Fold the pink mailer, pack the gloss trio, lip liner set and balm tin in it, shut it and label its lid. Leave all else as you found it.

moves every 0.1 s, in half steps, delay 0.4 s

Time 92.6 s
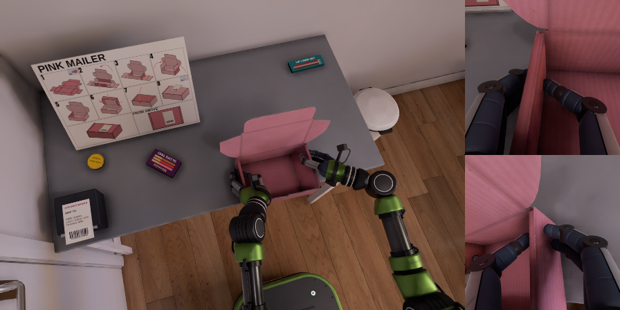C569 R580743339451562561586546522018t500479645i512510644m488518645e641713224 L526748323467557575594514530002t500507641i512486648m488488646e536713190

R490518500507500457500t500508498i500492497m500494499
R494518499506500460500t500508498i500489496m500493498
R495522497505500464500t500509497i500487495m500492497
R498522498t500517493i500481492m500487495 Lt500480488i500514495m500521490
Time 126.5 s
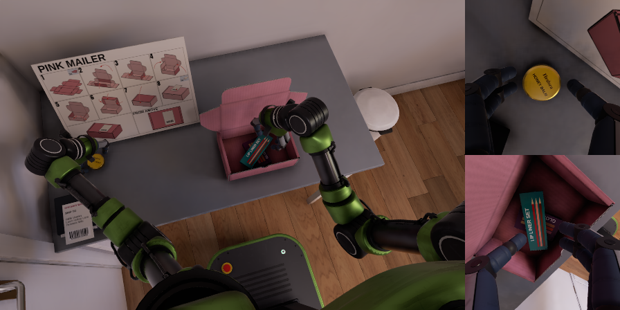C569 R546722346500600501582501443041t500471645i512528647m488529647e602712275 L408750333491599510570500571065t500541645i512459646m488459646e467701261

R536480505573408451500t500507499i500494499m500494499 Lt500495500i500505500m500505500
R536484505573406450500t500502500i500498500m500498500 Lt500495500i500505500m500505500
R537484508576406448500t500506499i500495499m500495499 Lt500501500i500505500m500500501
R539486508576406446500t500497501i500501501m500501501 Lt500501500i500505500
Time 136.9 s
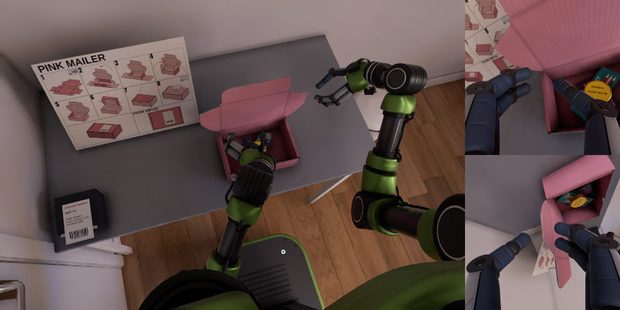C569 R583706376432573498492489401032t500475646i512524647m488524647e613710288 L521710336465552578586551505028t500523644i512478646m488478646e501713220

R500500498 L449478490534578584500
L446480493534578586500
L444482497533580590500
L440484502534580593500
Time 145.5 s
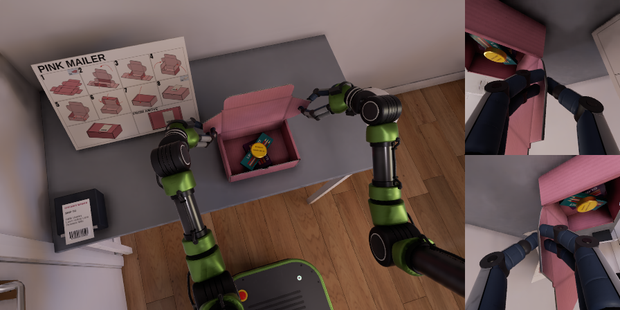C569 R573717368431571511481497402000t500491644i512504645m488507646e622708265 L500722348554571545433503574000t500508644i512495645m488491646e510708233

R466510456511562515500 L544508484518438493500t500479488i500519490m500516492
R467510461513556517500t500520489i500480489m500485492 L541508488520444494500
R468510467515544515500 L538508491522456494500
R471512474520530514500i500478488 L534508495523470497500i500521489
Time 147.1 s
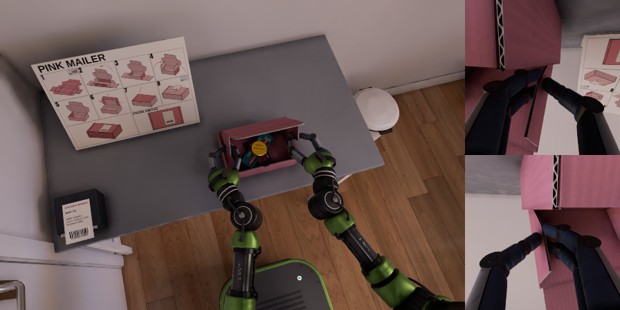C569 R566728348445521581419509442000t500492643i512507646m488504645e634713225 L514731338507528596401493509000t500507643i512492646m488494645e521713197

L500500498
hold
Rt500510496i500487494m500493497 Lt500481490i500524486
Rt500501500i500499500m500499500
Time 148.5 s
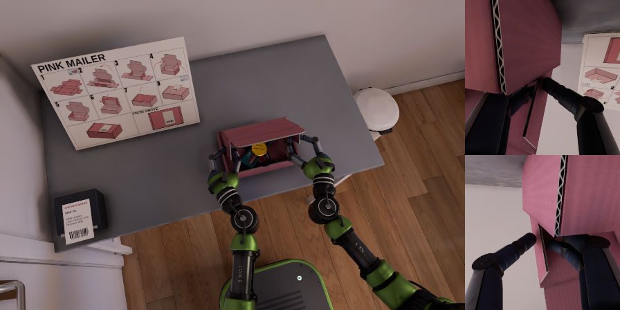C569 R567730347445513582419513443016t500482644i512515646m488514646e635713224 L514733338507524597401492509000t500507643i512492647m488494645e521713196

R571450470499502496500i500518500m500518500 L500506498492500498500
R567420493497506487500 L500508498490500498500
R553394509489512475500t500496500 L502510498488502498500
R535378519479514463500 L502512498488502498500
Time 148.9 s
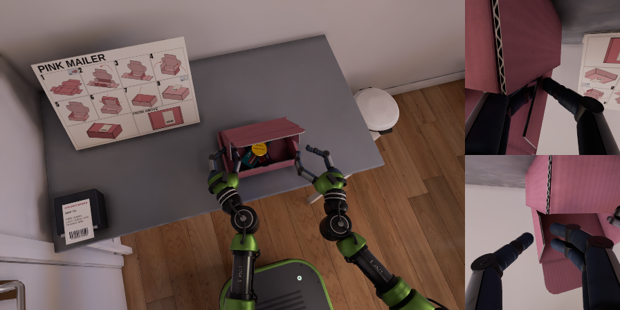C569 R575729334445514582419513443027t500477646i512521646m488521647e644710214 L514733338507524597401492509000t500507643i512492647m488494645e521713196

R514374521470514455500 L502512498488502498500
R487376524459506449500 L502514500486502497500
R463382523452496445500 L502514500486502499500t500482491i500526484m500514493
R428398522446480442500
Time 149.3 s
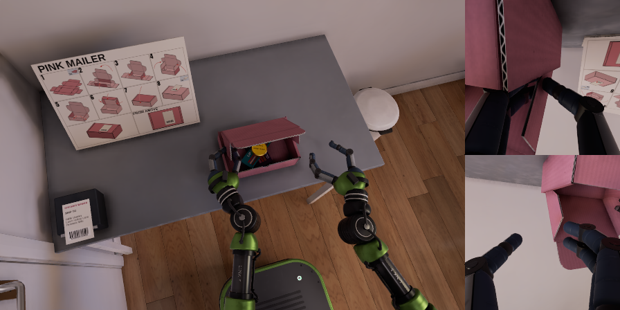C569 R586716333450521584418518446055t500464646i512536646m488535647e647707205 L514733338508528596401494510000t500507643i512492647m488494645e521713197

R396416520441464439500
R371442514442446435500 L500506500496500499500i500523486m500515493
R359462510444430434500
R356480507452414433500
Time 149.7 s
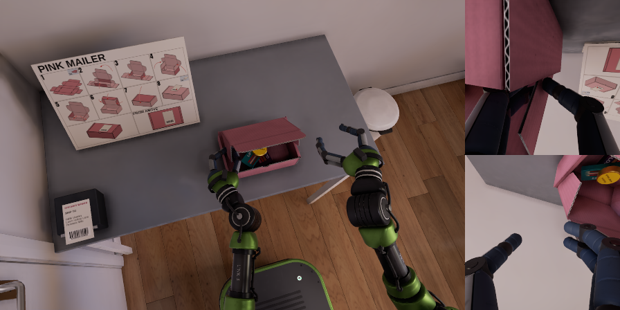C569 R584697337463551578422528444056t500463646i512536646m488536647e638712218 L514734337509533594401495511000t500507643i512494646m488494645e521713197

R358488506462404435500
R360498506475400442500
R365506503484402450500 Li500525484
R377524502493428466500
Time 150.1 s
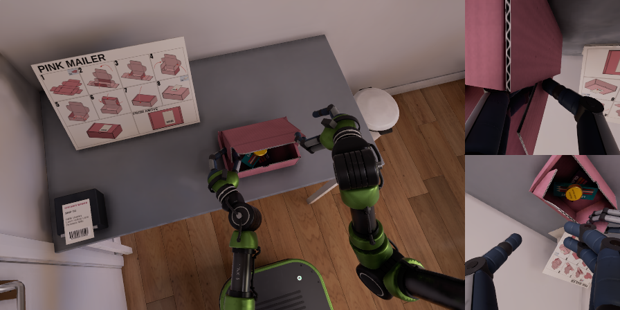C569 R564688339469583546453529416056t500463646i512536646m488536647e614711250 L514735338509534594401496511000t500507643i512493646m488494645e521713197

R396540497495458483500
R435558481493484493500
R473566464488496498500
R501566455488500498500
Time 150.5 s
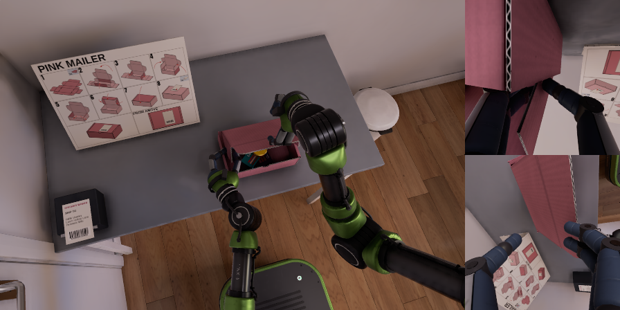C569 R544688339481596520506522403056t500463646i512536646m488536647e596701268 L514735338509534594401496511000t500507643i512492646m488494645e521713197

R513562458
R511560467
R509564477
R504564491i500505501 L500504500t500483492i500527483m500514493
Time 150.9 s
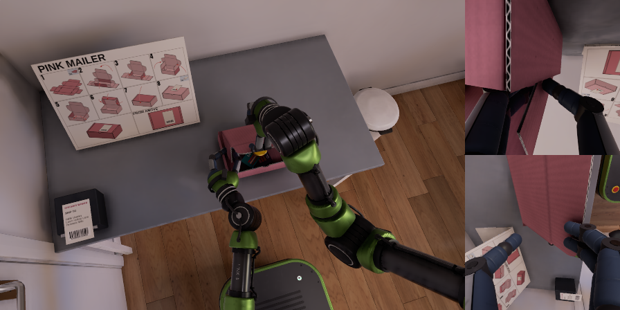C569 R530697336487598512526515404055t500463646i512536646m488536647e591699268 L514735338509534594401496511000t500507643i512492646m488494645e521713197

R502560502i500507502m500503500 L500500500
R499550516i500509502m500502500 L500496502505500503500
R496538528m500499500 L500492502515500505500
R493530533i500506502 L500490502519500506500
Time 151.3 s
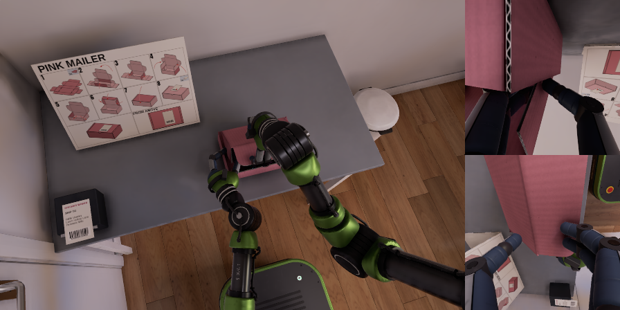C569 R532706331487599509526512404052t500463646i512531645m488534647e595703263 L514735338509534594401496511000t500507643i512492646m488494645e521713197

R493526535t500501500i500500501m500498500 L502488500518500504500
R492524537t500505499i500495500m500497500 L503490496
R494522538t500506499i500493499m500495500 L503492496
R492518537t500505499i500493499
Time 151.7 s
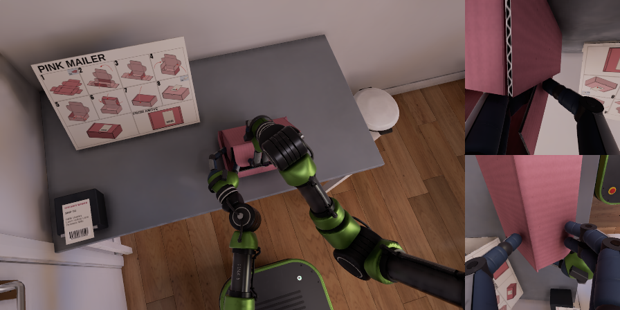C569 R531713334487599509526512404057t500463646i512538647m488536647e597704261 L514734338508530595401494510000t500507644i512492646m488494645e521713197

R493514535
R493508533
R496504530t500501500
R498500520t500505499i500493499m500493499 L503496496502502502500
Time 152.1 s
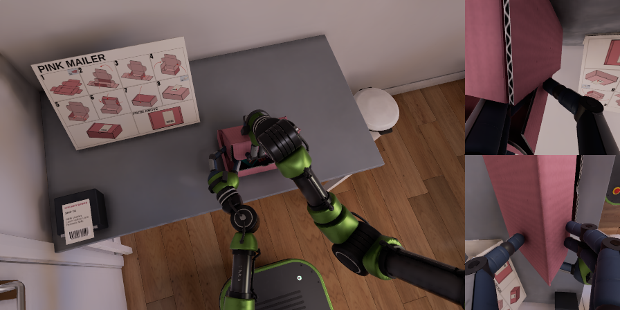C569 R529717339487599508526511404052t500468645i512537647m488535647e596703264 L514733338507525597401492510000t500508644i512494645m488494646e521713197

Rt500505499i500492499m500492499
Rt500506499i500492499m500491499
Rt500506499i500492499m500491499 L501498496t500480490i500525484
Rt500495502i500498501m500499501
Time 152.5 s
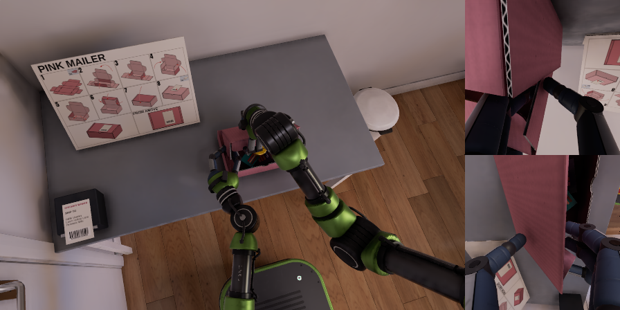C569 R528718344487599508526511404048t500470645i512535646m488535647e595701266 L514733338508525597401493510000t500508644i512493645m488495645e521713197

Rt500493502
Ri500500501
R504500503
Rm500498499
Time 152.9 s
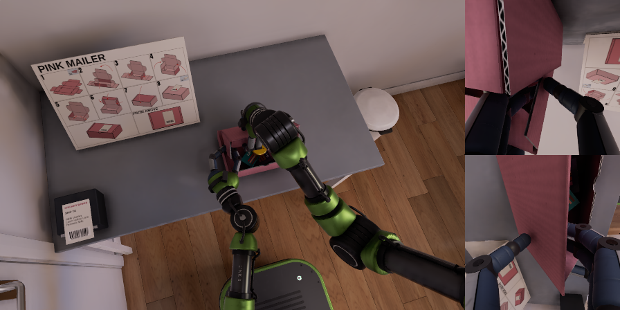C569 R528718345487599509526512404036t500477643i512529646m488529646e595701267 L514733338508524597401492510000t500508645i512493646m488495645e521713197

R505496495t500496500i500501500m500501499
R508490479500500500500
R512482462498500500500i500501499
R516476452t500499500
R515478454i500498499
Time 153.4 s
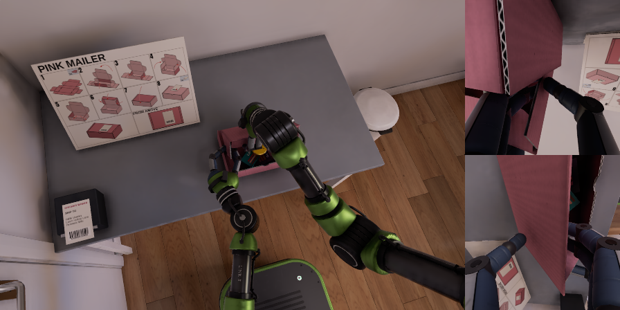C569 R528718345487599509526512404046t500469645i512532647m488532647e595701267 L514733338508524597401492510000t500508645i512493646m488495645e521713197

hold
hold
R503498495i500499500
Rt500506499i500497500m500497500
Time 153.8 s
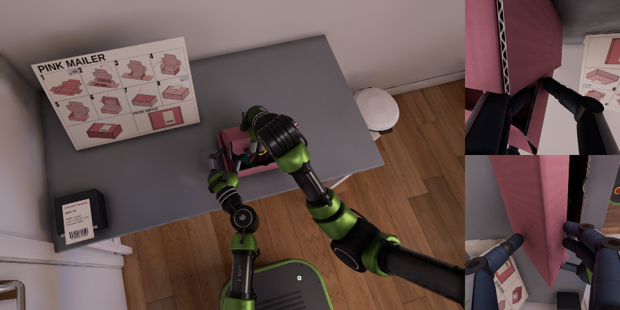C569 R529716340487599508526511404052t500466645i512535647m488534647e596702265 L514733338508524597401492510000t500508644i512493646m488495645e521713196

Rt500507499i500496500m500496500
hold
Rt500507499i500496499
Ri500496499m500497499
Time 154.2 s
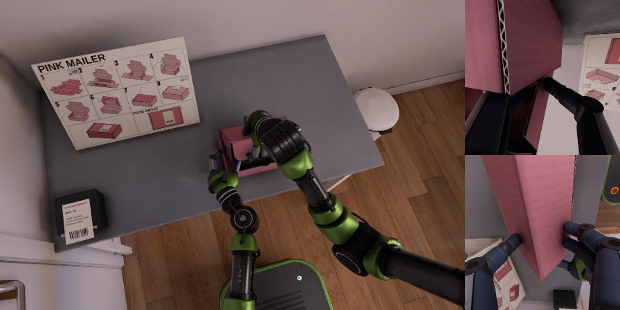C569 R530714337487599508526511404053t500464646i512534647m488533646e596703263 L514733338508524597401492510000t500508644i512493646m488495645e521713196

hold
hold
Rt500504499i500499500m500500501
Rt500503500m500501501 Lt500488494i500517491m500508496
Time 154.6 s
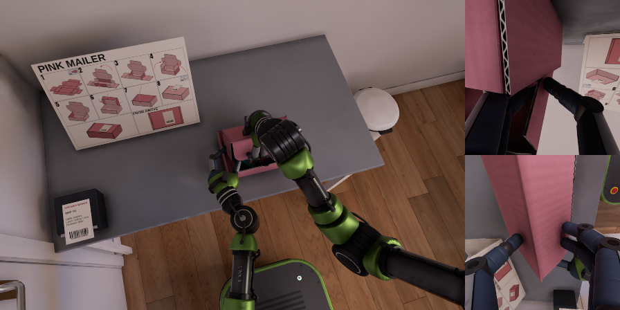C569 R530714337487599508526511404050t500466645i512533647m488531647e596703263 L514733338508524597401492510000t500508644i512493646m488495645e521713196

Rt500502500i500500501 Lt500498499i500503499m500501499
Rm500501500 Lt500501500i500499500m500499500
Rt500502500 L502498500t500503500i500498500m500498500
Lt500504500i500497500m500497500
Rt500501500 L504498501t500506500i500495500m500493500
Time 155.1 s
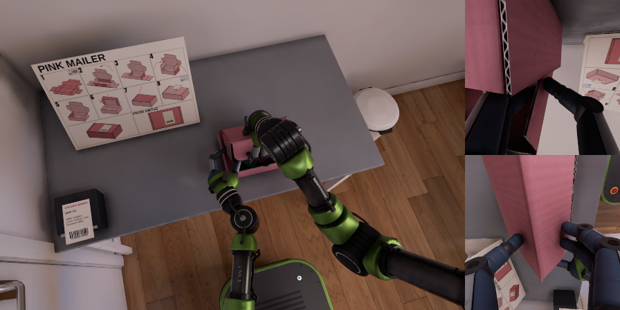C569 R530714337487599508526511404048t500466645i512532646m488531647e596703263 L514733338508524597401492510000t500508644i512492646m488495645e521713196

L504496489t500506500i500495500
L511492457t500504501m500494501
L511488427
L509486404
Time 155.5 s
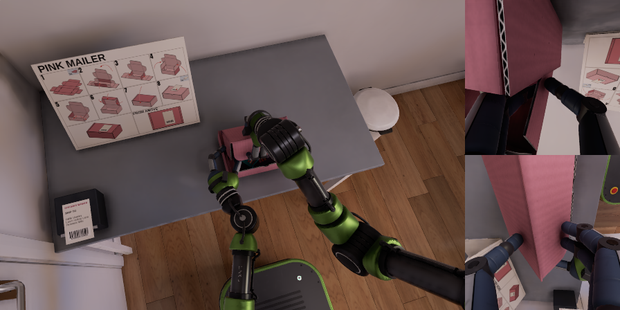C569 R530714337487599508526511404049t500466646i512533647m488531647e596703263 L514733338508524597401492510004t500512644i512489646m488491646e521713196

L500484400
L491484402
R503504496502500500500t500504499i500499499m500499499 L478484416
R504512493511500504500t500507499i500496499m500496499 L461484441
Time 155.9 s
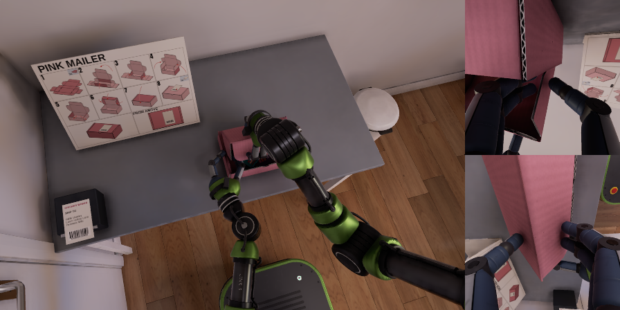C569 R530714337487599508526511404050t500466646i512533647m488531647e596703263 L515732331508524597401492510015t500517645i512485646m488485647e520713191

R507522487519502506500 L444484464
R508528483527502508500 L435484481
R510530482529500508500 L439486488
R508532481531500508500i500496499 L461492492
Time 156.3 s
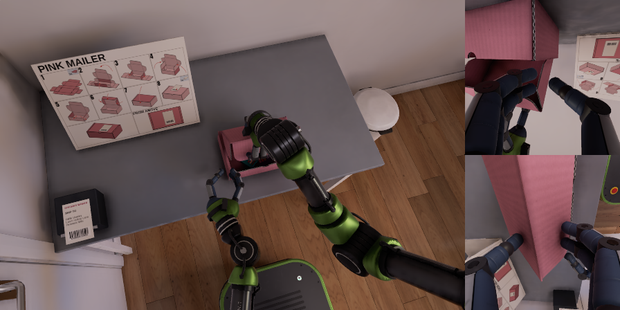C569 R530714337487599508526511404049t500466645i512533647m488531646e596703263 L513730316508524597401492510015t500517645i512485646m488485647e519710176

R508530483527500506500
R506520489520500504500m500497500 L496498499
hold
Ri500497500 L500498500
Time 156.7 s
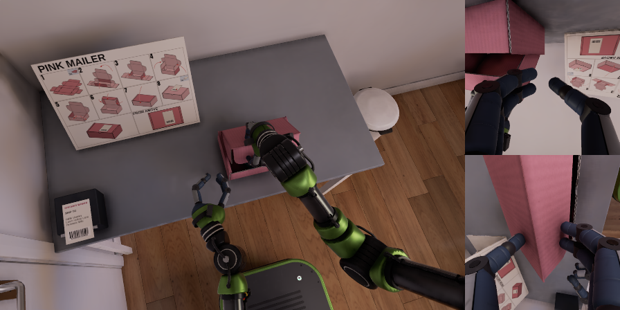C569 R531718335483596522525526407045t500469645i512532646m488530646e602707256 L503727313508524597401492511015t500517645i512485646m488485647e524708171

hold
Rt500502500i500499500m500499500
Rt500501500m500501500
Rt500499500i500501500
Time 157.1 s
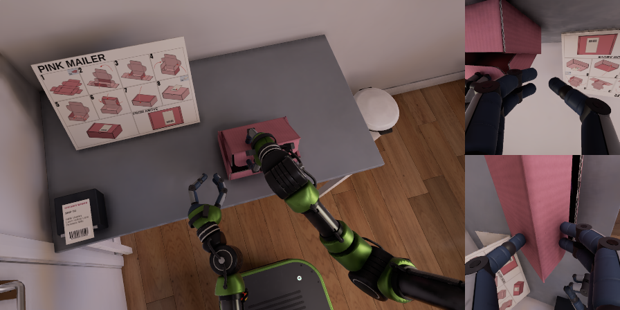C569 R531721333481593532524536410044t500469645i512531646m488529646e608710250 L502727312508524597401492511015t500517645i512485646m488485647e525708171

hold
Rm500499500 L504498499
Rt500503500i500497500m500497500
Rt500504500
Rt500505500i500496500m500496500
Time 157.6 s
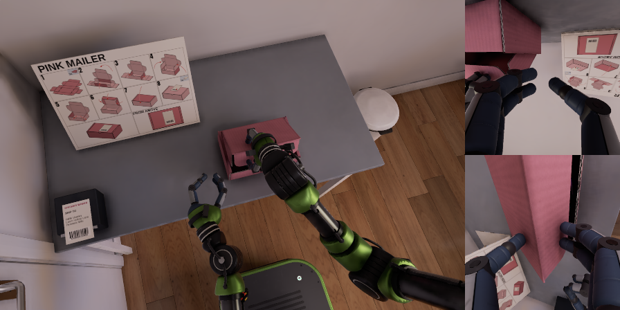C569 R531721333481593532524536410045t500469645i512531646m488530646e608710249 L502727312508524597401492510015t500517645i512485646m488485647e525708171

Rt500505499m500496499
hold
Rt500504499m500498499
Rt500502500i500498500m500499500
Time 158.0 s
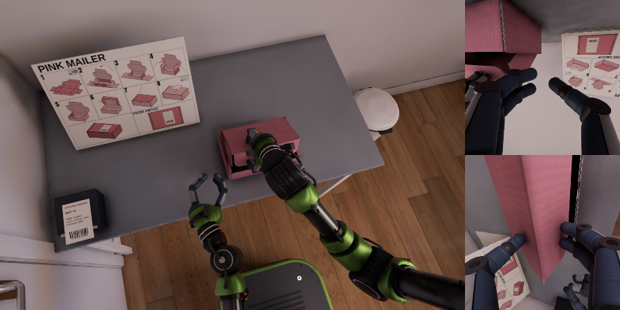C569 R531721333481593532524536410045t500468645i512531646m488529646e608710249 L502727312508524597401492510015t500517645i512485646m488485647e525708171

R502502498t500503500
R503510495508500502500t500505500i500497500m500497500
R506518489517498506500i500497499
R507526485525498507500
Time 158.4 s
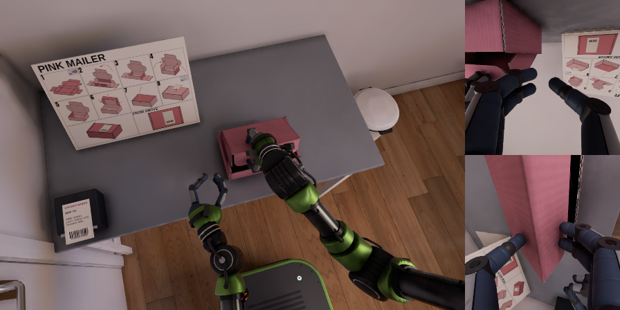C569 R531721333481593532524536410043t500469645i512530647m488528646e608710249 L502727312508524597401492510015t500517645i512485646m488485647e525708171

R508530483527498508500t500504499m500497499
R507532485527500508500
R507530487523500507500t500503500m500498500
R505522487508500502500t500501500i500499500m500500501
R505514487489500496500t500499500i500501500m500501500
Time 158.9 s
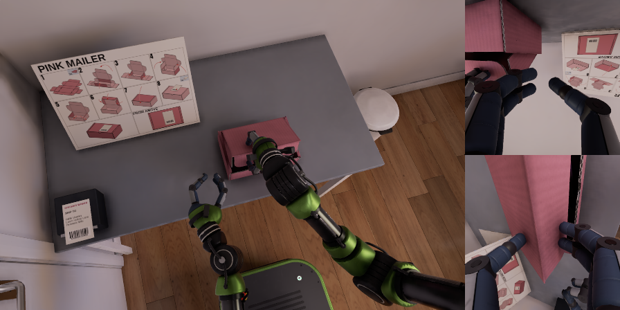C569 R532723332479590539524543413042t500470645i512530646m488528646e612711246 L502727312508524597401492510015t500517645i512485646m488485647e525708171

R505506487471500492500t500498500i500503500m500503500
R505504485463500490500t500498500i500504500m500504500
R506506483465498491500t500498500i500505500m500505500
R506510481469498492500t500496500i500505500m500507500 L496496497t500504500i500495500m500495500
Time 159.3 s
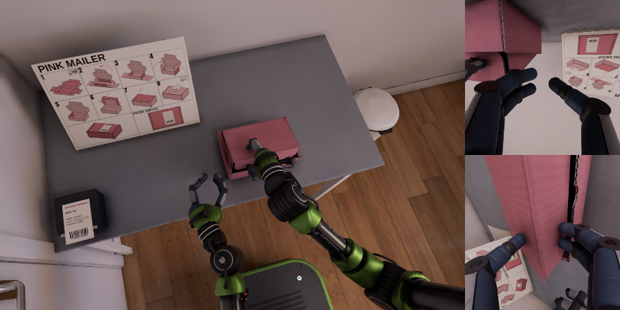C569 R532728330476584549522554419043t500469646i512529646m488528646e618713240 L502727312508524597401492510015t500517645i512485646m488485647e525708171

R506512481473500492500 L474486489501494496500t500507500i500492500m500492500
R506514481477500493500 L444474476500484490500
R506516481479500494500 L414468460502458472500m500496500
R506520483483500494500 L397470444501430453500
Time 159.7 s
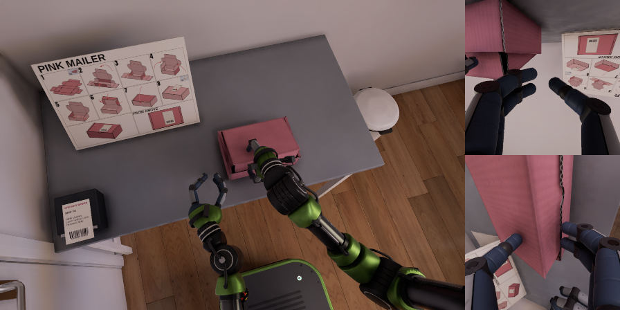C569 R533729328480592535524539411052t500463646i512533646m488531647e614712243 L502727313508524597401492510015t500517645i512485646m488485647e525708171

R505522485485500495500t500503499 L388476430502416439500
R505524487488500498500 L383482421503414433500
R504518491492500498500t500504499 L380488416503422433500
R504508499494500501500t500504500 L381492415505428436500
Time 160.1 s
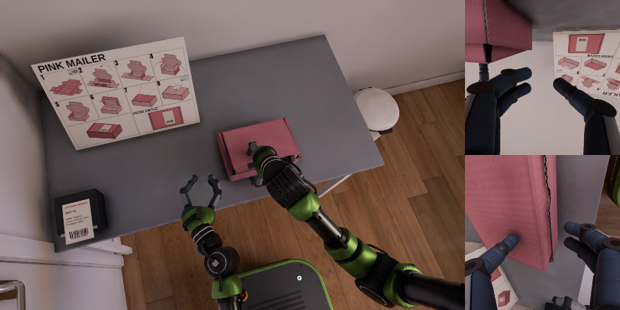C569 R534731325483596522526526407060t500459646i512536646m488536646e612711246 L495724310502524597400497502029t500523646i512477646m488477647e528708170

R510482522489500506500t500504500 L379494414507436436500
R518460551479502514500t500505500 L379496414509444436500
R527444589469504524500t500503500 L377498414513450435500
R536440615463506533500t500504500i500496500m500496500 L377502414515454436500
